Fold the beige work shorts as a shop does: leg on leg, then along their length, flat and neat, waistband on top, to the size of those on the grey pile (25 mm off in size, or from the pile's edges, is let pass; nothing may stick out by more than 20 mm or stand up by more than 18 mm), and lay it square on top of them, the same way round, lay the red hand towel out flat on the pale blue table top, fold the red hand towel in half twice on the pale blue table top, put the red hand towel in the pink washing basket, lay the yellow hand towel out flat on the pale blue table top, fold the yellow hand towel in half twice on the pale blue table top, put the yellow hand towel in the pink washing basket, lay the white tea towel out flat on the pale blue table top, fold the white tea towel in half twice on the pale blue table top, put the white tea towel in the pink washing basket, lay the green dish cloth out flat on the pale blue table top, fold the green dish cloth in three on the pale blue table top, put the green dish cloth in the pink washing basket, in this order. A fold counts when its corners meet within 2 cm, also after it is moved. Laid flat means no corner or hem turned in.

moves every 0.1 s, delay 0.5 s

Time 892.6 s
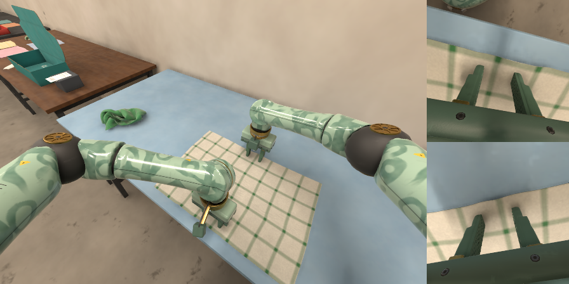C545 R538635363500600501581501442041e572559302 L500636300500600500418500558041e429564301 E500545

R500504499
hold
hold
R500504499500500500495 L500502500500500500496
L500503500
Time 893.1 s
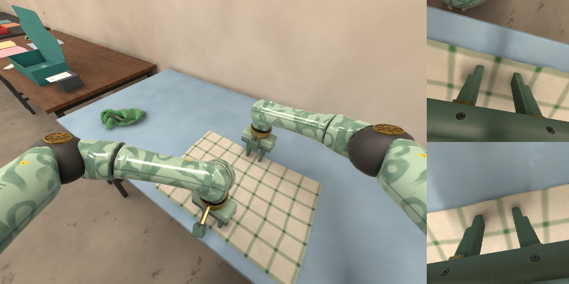C545 R538635363499600502581502442041e573559302 L500636300501600500418501558041e429564301 E500545

R500503499
hold
hold
R500504499 L500502500
hold
hold
L500503500
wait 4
L500502500
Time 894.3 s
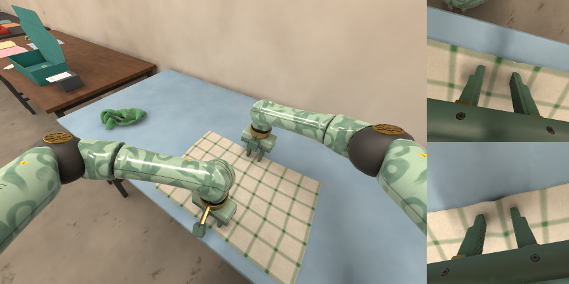C545 R538635363499600502581502442036e573559302 L500636300501600500418501558037e429564301 E500545

hold
R500503499
L500503500
R500504499
hold
hold
hold
hold
L500502500
hold
hold
L500503500
R500503499
hold
R500504499
hold
L499502500
hold
L500503500
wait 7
L500502500
hold
hold
R500503499 L500503500
hold
R500504499
hold
hold
L500502500
hold
R500504499499500500495 L500503500500500500494
hold
hold
hold
R500504499500500500494 L499502500500500500494
hold
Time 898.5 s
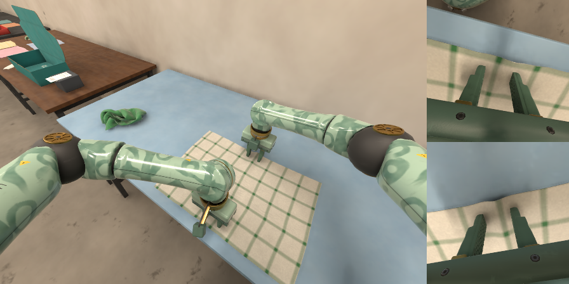C545 R538635363499600502581502442035e573559302 L500636300501600500418501558037e429564301 E500545

L500503500
hold
R501504499499500500494 L499503500500500500495
hold
hold
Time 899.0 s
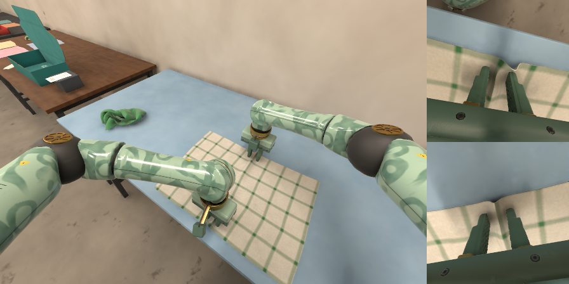C545 R538635363499600502581502442026e573559302 L500636300501600499419501558025e428564301 E500545

hold
R501504499500500500495 L500503500500500500495
hold
hold
hold
R500504499499500500492 L500502499500500500492
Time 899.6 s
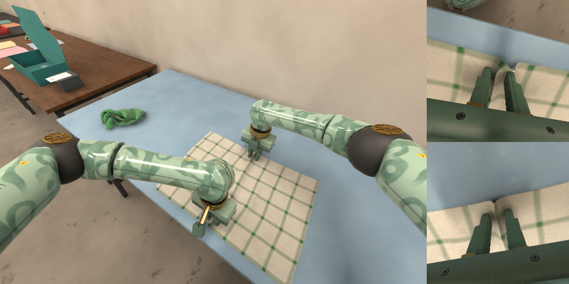C545 R538635363499600502581502442020e572559302 L500636300501600499419501558021e428564301 E500545

R500504499499500500492 L500502499500500500492
R500504499500500500495 L500503500500500500495
hold
hold
hold
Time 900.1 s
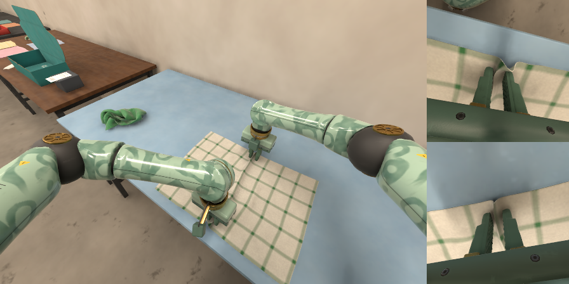C545 R538635363499600502581502442006e573559302 L500636301501600499419501558006e428564301 E500545

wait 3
L499502500
hold
hold
R502496499499500500500 L498495501500499501500
R503487498498499500500 L497485501500498501500
R503473498499498501500 L497473502501497502500
R502464498500498501500 L497465502502497503500
R501461499501499503500 L497461502503499504500
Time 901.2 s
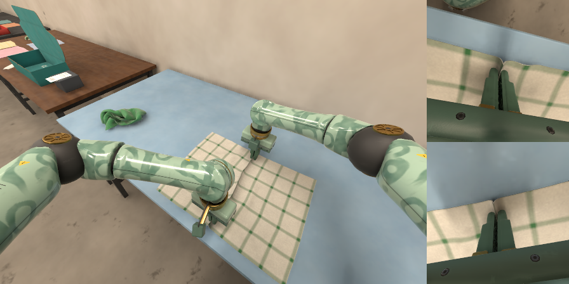C545 R538635363499600502582502442002e573559302 L500636300501600499419501558003e428564301 E500545

R499461501502500505500 L496460502503500505500
R497460502503500506500e517479496 L496459502503501506500
R497460502504500506500e515479497 L497459501504501507500
R496461502504501506500e513481497 L496460500504501506500
R496463502504501506500 L495462501504500506500
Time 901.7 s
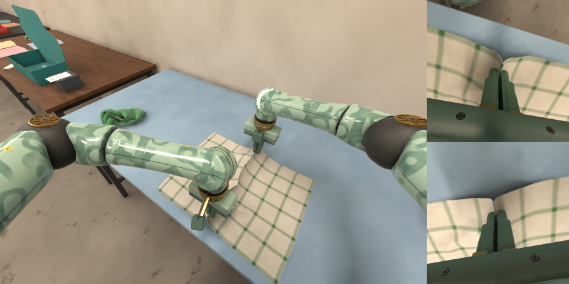C545 R539621362497600502583504444002e579552302 L498622302497600502417496555003e428552304 E500545

R494464502504501507500 L494463503504500507500
R493464504505501508500 L492464504505501508500e507467495
R489463506506501509500 L487463506505501509500
R484462509507501509500 L481462509506501510500
R478463512507501509500 L476462513507502510500
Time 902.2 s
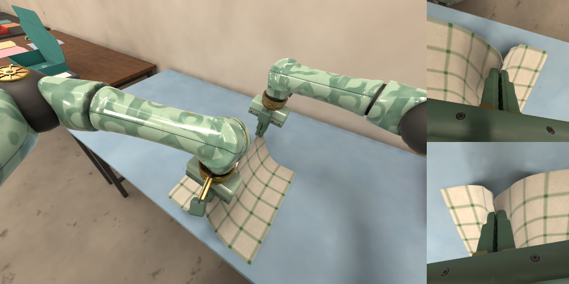C545 R537600364486599509581517444002e587542300 L495601303486599510418483555003e432532305 E500545

R475466514507501510500 L473465515507502510500
R474474515507502510500 L472473517507501510500
R474481516507502510500 L471480518507501510500
R473490517507501509500e487501505 L471489518506501509500e489493495
R472496518506500508500 L471495518505500508500e487500498
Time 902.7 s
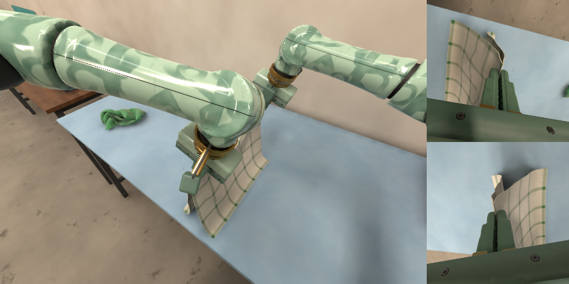C545 R531583367473594519577533445002e590537299 L488584307472594519423466554003e433516301 E500545

R471499519505500507500 L470499519505500507500e486502498
R470500519505500507500 L469499520505500507500e484503498
R468500521506501507500 L467499521505500507500e482505498
R466499522506501507500 L466499521505500507500e482506498
R464502524505500506500 L465501522505500507500e481508498
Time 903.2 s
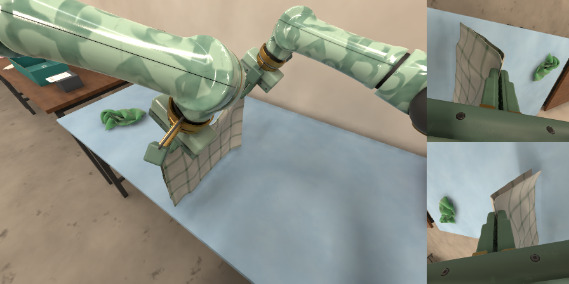C545 R516572377457585531568553449002e582536302 L472573317457585531432447550003e426505296 E500545

R464501525505500506500 L465501523505500507500e478511498
R469502521505500505500 L470502520505500505500
R477501515504500504500 L478501515504500504500
R488501507 L489500507
hold
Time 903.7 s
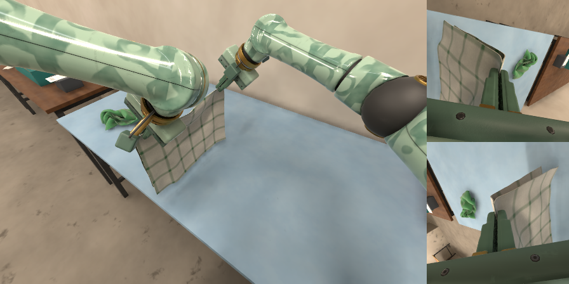C545 R501572387448577537561564453002e569539305 L456572327448577537438436546003e418507295 E500545

hold
hold
hold
hold
hold
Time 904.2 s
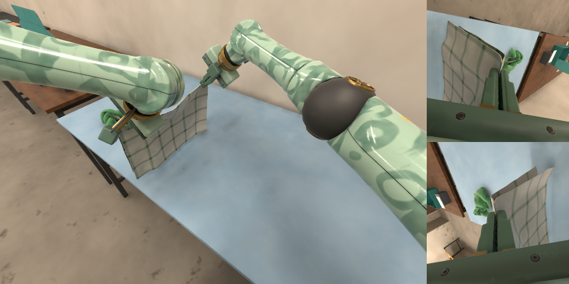C545 R489573395443571541557570457002e544539304 L445573336443571542443429542003e410512294 E500545

hold
hold
hold
hold
hold
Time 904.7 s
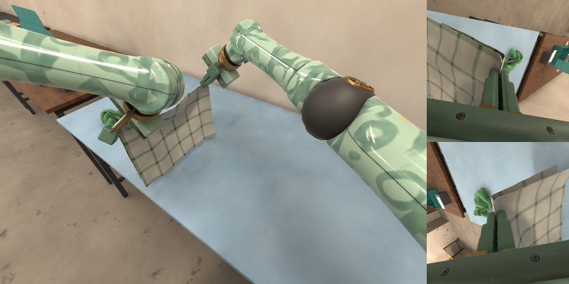C545 R489573395443571541557570457002e544539304 L445573336443571542443429542003e410512294 E500545

hold
hold
hold
hold
hold
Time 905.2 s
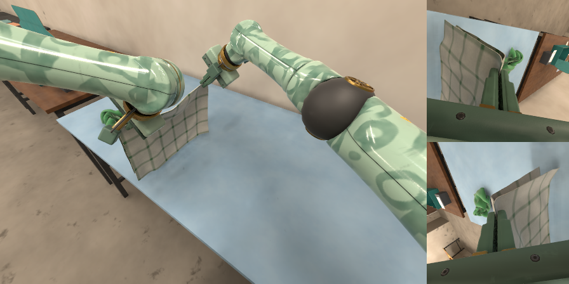C545 R489573395443571541557570457002e544539304 L445573336443571542443429542003e410512294 E500545

hold
hold
hold
hold
hold
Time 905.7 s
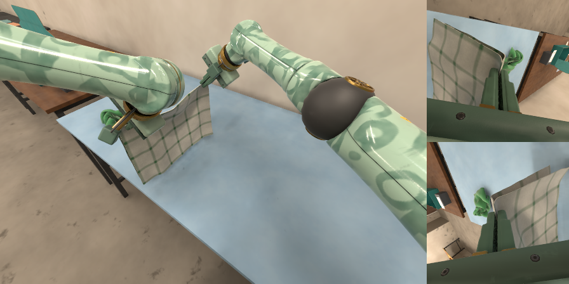C545 R489573395443571541557570457002e544539304 L445573335443571542443429542003e410512294 E500545

hold
hold
hold
hold
hold
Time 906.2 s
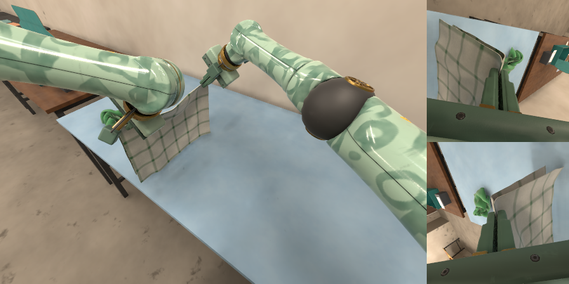C545 R489573395443571541557570457002e544539304 L445573336443571542443429542003e410512294 E500545

hold
hold
hold
hold
hold
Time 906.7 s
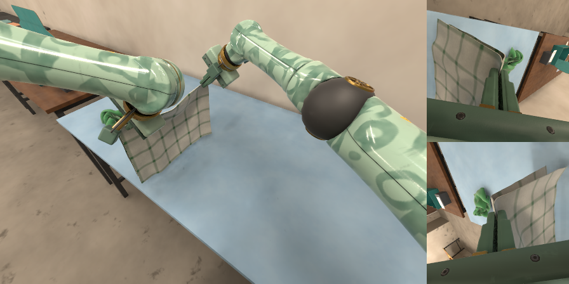C545 R489573395443571541557570457002e544539304 L445573335443571542443429542003e410512294 E500545

hold
hold
hold
hold
hold
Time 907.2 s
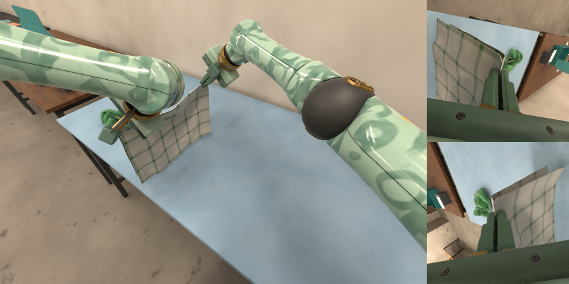C545 R489573395443571541557570457002e544539304 L445573336443571542443429542003e410512294 E500545

hold
hold
R502506498 L502506498
R504512496501501500500 L505514497
R508517494 L509518494
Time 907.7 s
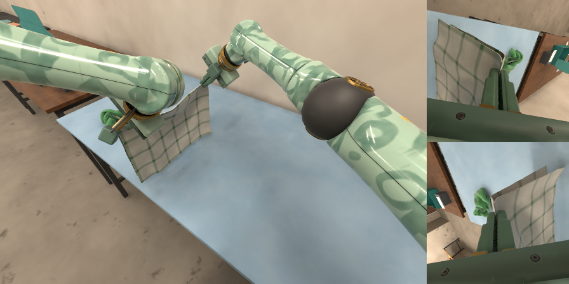C545 R489573395443571541557570457002e544539304 L445573336443571542443429542003e410512294 E500545

R512517490501500500500 L514518491
R517513485 L518513487
R522508482 L522509483500500499500
R525506481499500499500 L525506481e521497505
R526506480e538500495 L526505481499500499500
R524507481498499499500 L525507482498500498500
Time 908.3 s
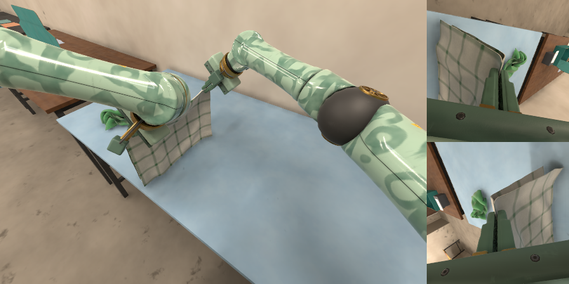C545 R492579393444571543557571458002e557545305 L448580333443571542443429542003e414514296 E500545

R524507482498499499500 L524509482
R523512482498500498500 L523512482498500498500
R521512484498500497500 L522513484498500497500
R517511487 L518511487
R512508490 L512508490499500498500
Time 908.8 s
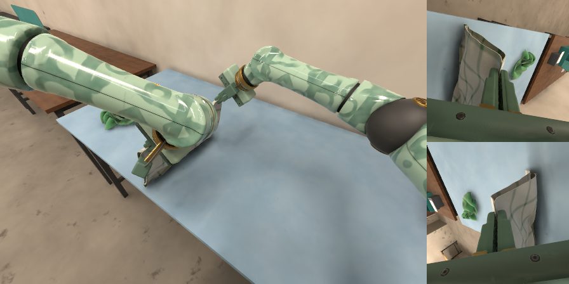C545 R504583383444572542558570457002e579547303 L461585324444572541442431543003e426513299 E500545

R506504494 L506504495
R502501498
R500499500499500499500
R500499500
R500499499500500500500
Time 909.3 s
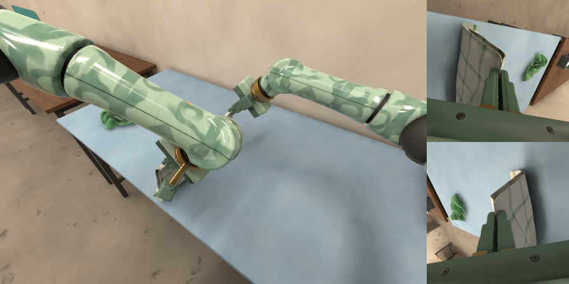C545 R514589376447575540560566455002e590549299 L471591317447575539439434544003e436514301 E500545

hold
hold
hold
hold
hold
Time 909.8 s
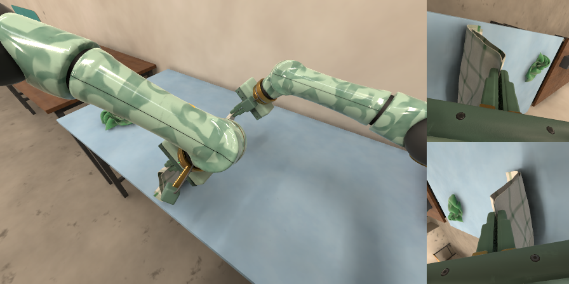C545 R515590375447576539560565455002e590549298 L471591316447576539439435545003e437515301 E500545

hold
L500500499
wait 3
R503504497 L504504497e503505502
R507509494500500499500 L508509494e508509504
R513516490499500498500 L513516490499500499500
R517519487 L516519487499501498500
R518521486499500498500 L518522486499501498500
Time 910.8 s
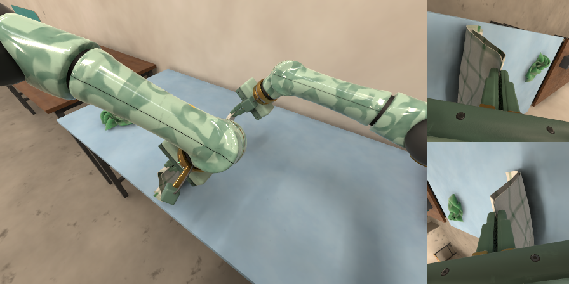C545 R515590375447575539560566455002e591549298 L471591316447576539439435545003e437515301 E500545

R518521485498499498500 L518522486499500498500
R518521486498499498500e514504490 L518521486498500498500
R518521486498500498500 L518520486498501498500
R519520485498500498500 L519521485499500498500e517521501
R519520484498500498500 L519521485499500498500e518521500
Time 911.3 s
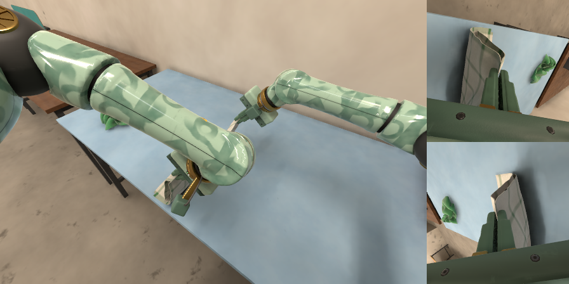C545 R521597371449577539562564454002e597553295 L477598312449577538438436546003e444521302 E500545

R519520485499500498500 L519520486499500498500
R519519485499500498500 L519520485499500498500
R520519485499500498500 L519520485499500498500
R520519485498500498500 L520520485498500497500
R519519485 L520519485e515523495
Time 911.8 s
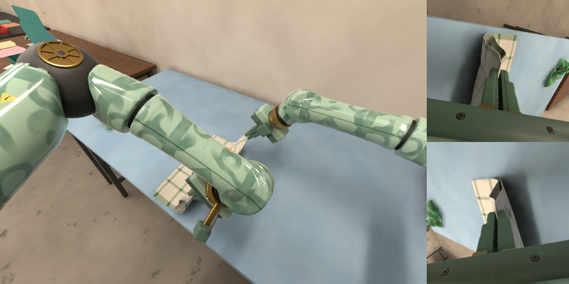C545 R531609364452580536564560452002e605556289 L487610304451580536436439547003e455531303 E500545

R520519485498499498500 L519519485499501498500e511530495
R521518483498500498500 L520518484499501498500e510532494
R521517483498500498500 L521518484498500497500e510532493
R522516483498500497500 L521517484498500497500e509531492
R521515484498500497500 L520516484498500497500e508531490
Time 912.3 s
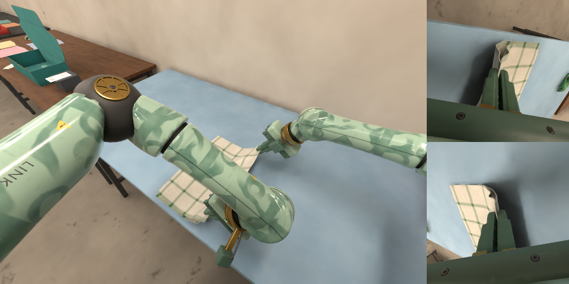C545 R541619356455582534566557451002e612559282 L497621297454582534434443549003e465540301 E500545

R517512487498500497500 L517512486498500497500e507524491
R512508490 L513508490e506514493
R507504494 L507504495
L502501498500500499500
hold
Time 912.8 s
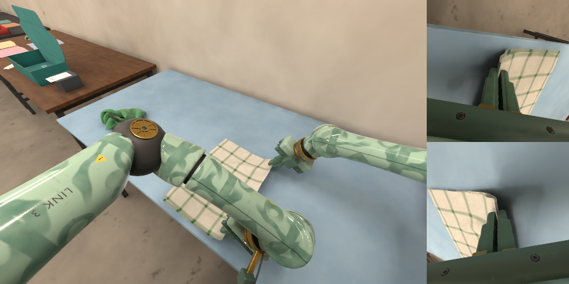C545 R552629347458585531568552449002e618560275 L509630288457585531432447551003e470557296 E500545

hold
hold
hold
R500499499498500497510 L501499500498500497510
R501498497495500494522 L502498499495500494522
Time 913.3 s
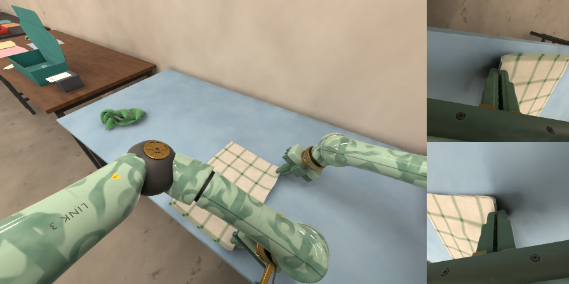C545 R557632344460586530569550449002e619561273 L513633285459586530431449551003e472561294 E500545

R502497497494500492500 L502499499494500493500
R503497497494500492512 L503499498494500492512
R504498497494500491500 L503499498494500492500
R504499497494500491512 L503499498494500491512
R504499497494500491500 L504500497494500491500
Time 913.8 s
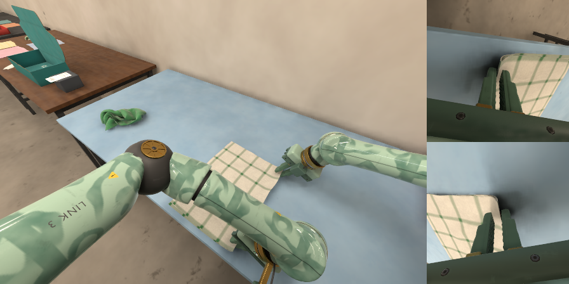C545 R557632344463589527571546447024e618560274 L514633285463589527429454553025e469562295 E500545

R504499497494500491512 L504500496494500491512
R505499497493500490500 L504500496493500491500
R504499497494500491500 L504500497494500492500
R503499497496500495500 L503500497496500495500
L501500498
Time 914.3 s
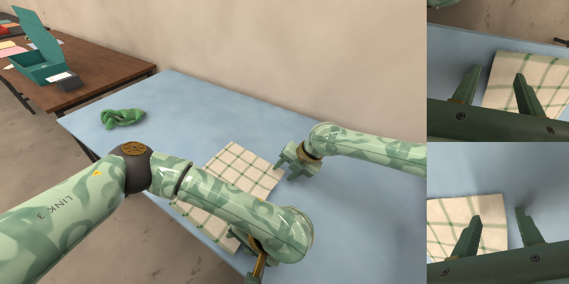C545 R559631342478596517577528443048e615557279 L516633284478596517423472557048e460566297 E500545

hold
hold
hold
hold
hold
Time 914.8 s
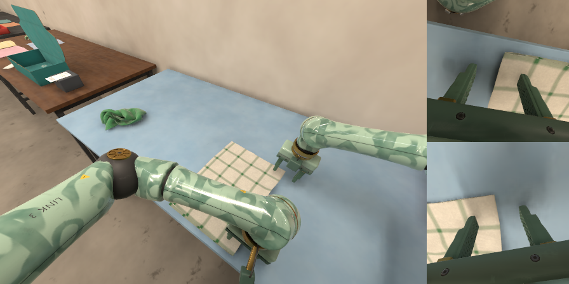C545 R561631341489599508580514441060e612555283 L518633282488599508421486559060e454570297 E500545

R499501499
hold
hold
R500499500
hold
R501494500499500499500 L501495499500500499500
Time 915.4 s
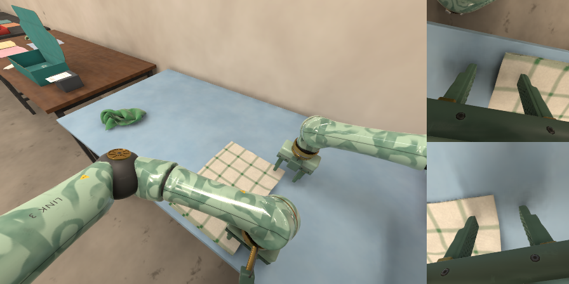C545 R561631341489599508580514441060e611555284 L517633282488599508421486559060e454571297 E500545

R502486499499500497500 L502487498499500497500
R503476499498500496500 L502477497498500496500e494492505
R504469499497501496500 L501470497497502495500e492488506
R503467499497505496496 L499468501496505496496e490485507
R501468499497509497500 L495469506497509497500e488484507
R499472499498512497500 L488472512498511498500e482486507
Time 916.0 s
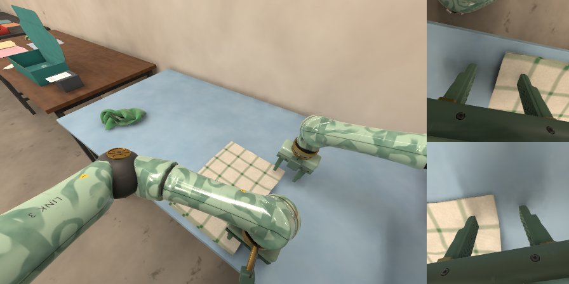C545 R561630341490599507580513441060e611555284 L518631282489599508420487559060e454570298 E500545

R497474500498513498500 L482474518498513498500e476488506
R496477499498513498495 L477477524498513499495e470491505
R495479499498512498500 L472480530498512499500
R494484498499511498500 L471485530498511499500
R495490499499509499500 L475490526499509499500
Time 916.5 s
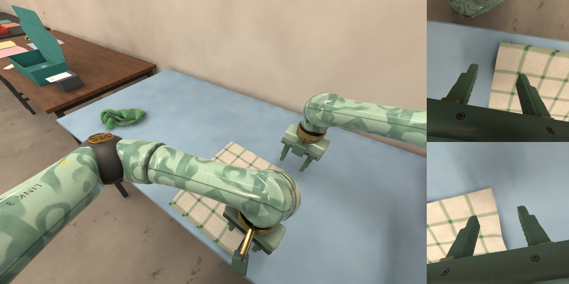C545 R562613340497600503573504432056e611545286 L516615284497600503427496568056e447562302 E500545

R496495499499505499500 L483494517500505499500
L493498507500502500500
R500499499 L498500501
hold
hold
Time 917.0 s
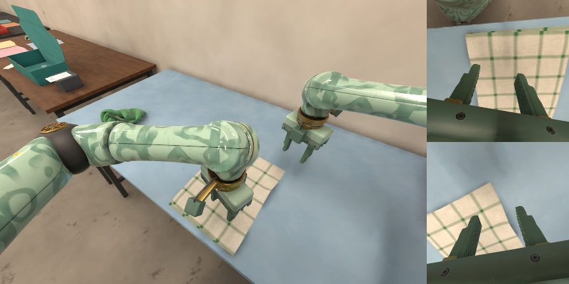C545 R560604339500600501557500418051e609538288 L503605299500600500443500582051e430559303 E500545

hold
B500501499
B499505494
B497513483
B496523470
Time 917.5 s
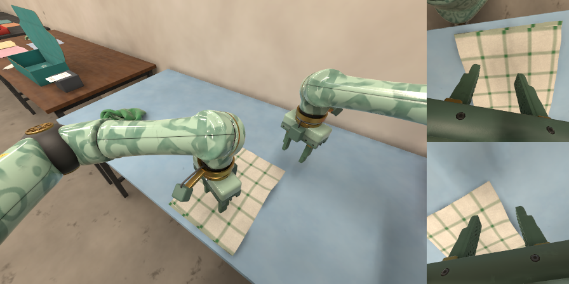C545 R559603339501600500556499417051e608538288 L501605301500600500445500583051e428559302 E500545

B495533458
B493541447
B492547439
B492552432
B492556428
B492558426
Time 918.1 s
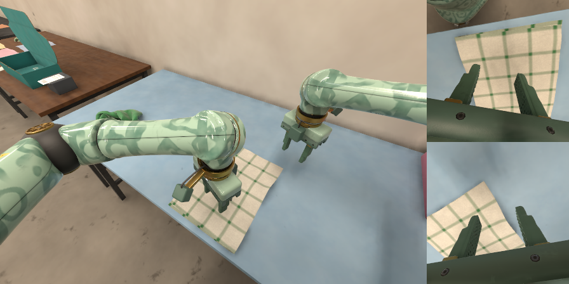C545 R559603339501600500556500417051e607538286 L500605301500600500445500583051e427559303 E500545

B492558426
B493556427
B493552432
B493547439
B493540448
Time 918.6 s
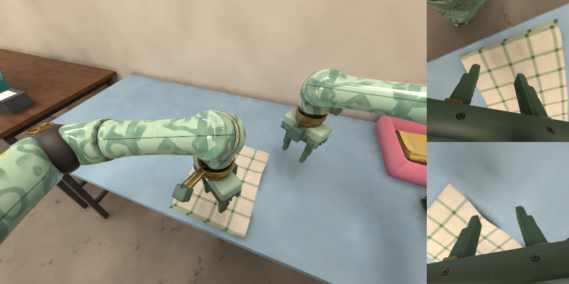C545 R559603339501600500556500417051e607538284 L501605301500600500445500583051e427559304 E500545

B495531459
B496523470
B497513483
hold
hold
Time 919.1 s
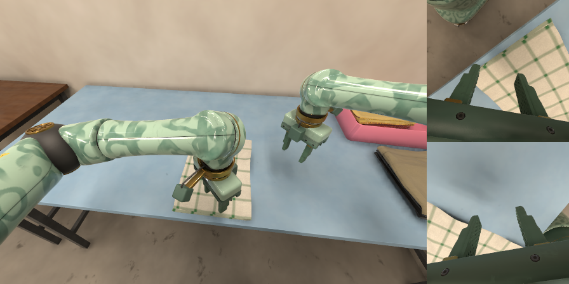C545 R559603339501600500556500417051e608538288 L501605301500600500445500583051e428559302 E500545

hold
hold
hold
hold
hold
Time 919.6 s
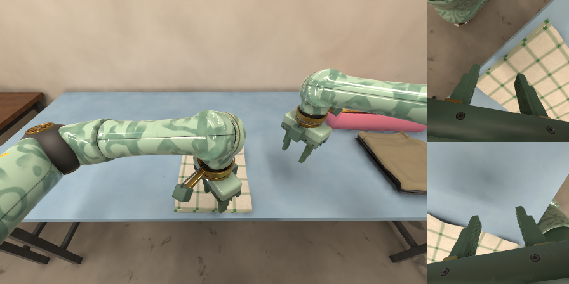C545 R559603339501600500556500417051e609538288 L501605301501600500445500583051e428559303 E500545

R495502501500502500497 L496502507500502500497
R489505502500505500500 L492505514500505500500
R482508505500509500500 L487508523500509500500
R477510506501511500500 L484510530500511500500
R475511506501512500500 L482511533500511500500
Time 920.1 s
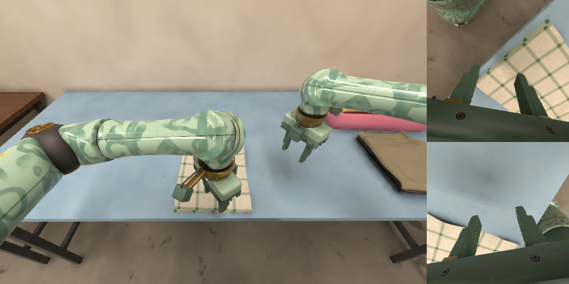C545 R559603339501600500556500417051e608538288 L501605301500600500445500583051e428559302 E500545

R475512506500512500500 L482512533500511500500e492517493
R475511507500511500500 L482512533500512500497e495517493
R475511507501511500496 L482512533501512500500e497514494
R475511506501512500500 L482511533501512500500e499511495
R475511506501512501500 L483511533501512500500e502510496
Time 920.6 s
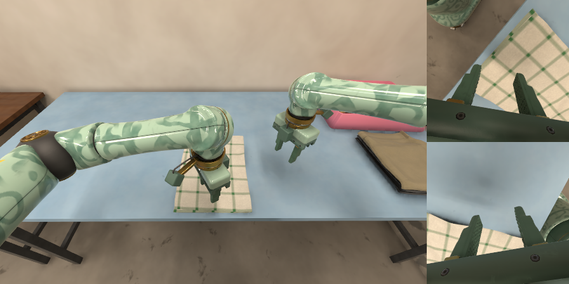C545 R552606341501600500546500411048e603539292 L496608310500600500455500589048e424563301 E500545

R476511506501512501500 L483511533500511500500e504509497
R476511506501512500500 L483511533500511500497
R476511506500511500500 L483511533501512500500
R476511506500511500497 L484510532501511500500
R480509505501509500500 L487509526501509500500
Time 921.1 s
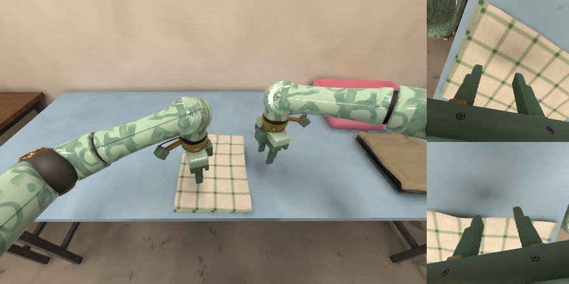C545 R538614345501600500523499403044e589542300 L486615330500600499477501597045e422571297 E500545

R486505504501507500500 L491506519501507500500
R493502501 L496502510
hold
L501499500
hold
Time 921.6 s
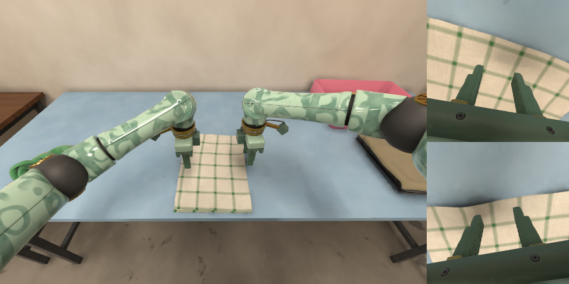C545 R525620349500600499502499400041e576546303 L477621347500600499497501600042e426573297 E500545

hold
hold
hold
hold
R501499500
